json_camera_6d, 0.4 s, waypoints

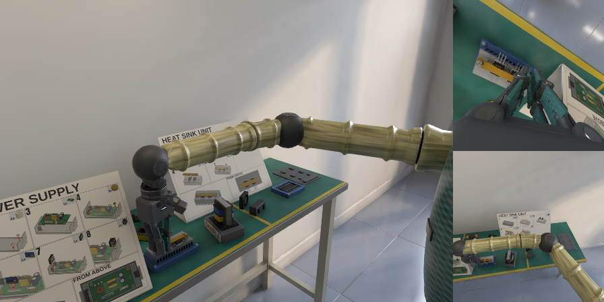R -175 246 811, 1 94 34, -57 28 -77, 8. Base. Camera 566, -2 -94 -33
{"arm": {"position": [-0.175, 0.246, 0.811], "rotation": [0.822, 0.182, -0.539, -0.569, 0.285, -0.771], "gripper": 0.008}, "base": [0.000, 0.000, 0.000]}

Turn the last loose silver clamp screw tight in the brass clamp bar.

{"arm": {"position": [-0.173, 0.244, 0.815], "rotation": [0.975, 0.053, -0.218, -0.223, 0.331, -0.917], "gripper": 0.023}, "base": [0.000, 0.000, 0.000]}
